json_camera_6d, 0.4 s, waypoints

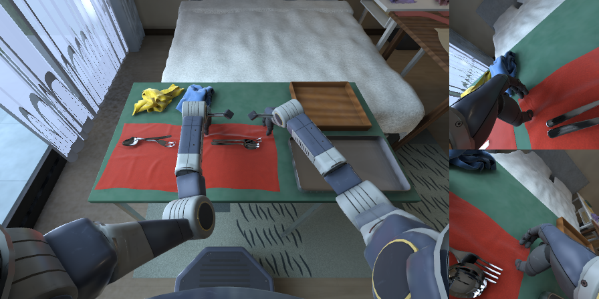R 175 -88 827, 0 55 84, 0 -84 55, 34, tips 15 22 124, 24 71 125, 6 71 125, -10 40 66, -22 40 59. L -72 -91 829, 0 55 84, 0 84 -55, 35, tips 15 -22 124, 24 -73 126, 7 -71 125, -10 -40 66, -21 -39 60. Base. Head 0 57. Camera 1452, 0 -56 -83
{"right": {"position": [0.175, -0.088, 0.827], "rotation": [-1.000, 0.002, 0.003, 0.000, -0.836, 0.548], "gripper": 0.034, "thumb": [0.015, 0.022, 0.124], "index": [0.024, 0.071, 0.125], "middle": [0.006, 0.071, 0.125], "ring": [-0.010, 0.040, 0.066], "little": [-0.022, 0.040, 0.059]}, "left": {"position": [-0.072, -0.091, 0.829], "rotation": [1.000, -0.003, -0.001, 0.002, 0.835, -0.550], "gripper": 0.035, "thumb": [0.015, -0.022, 0.124], "index": [0.024, -0.073, 0.126], "middle": [0.007, -0.071, 0.125], "ring": [-0.010, -0.040, 0.066], "little": [-0.021, -0.039, 0.060]}, "base": [0.000, 0.000, 0.000], "head": [-0.001, 0.999]}

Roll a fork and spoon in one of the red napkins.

{"right": {"position": [0.175, -0.083, 0.831], "rotation": [-1.000, 0.000, 0.000, 0.000, -0.831, 0.557], "gripper": 0.020, "thumb": [0.015, 0.032, 0.124], "index": [0.023, 0.066, 0.125], "middle": [0.007, 0.066, 0.125], "ring": [-0.010, 0.040, 0.066], "little": [-0.021, 0.040, 0.059]}, "left": {"position": [-0.072, -0.087, 0.833], "rotation": [1.000, -0.001, 0.000, 0.001, 0.832, -0.555], "gripper": 0.025, "thumb": [0.016, -0.026, 0.124], "index": [0.024, -0.070, 0.125], "middle": [0.007, -0.069, 0.125], "ring": [-0.010, -0.041, 0.066], "little": [-0.021, -0.040, 0.059]}, "base": [0.001, 0.000, 0.000], "head": [-0.001, 0.998]}
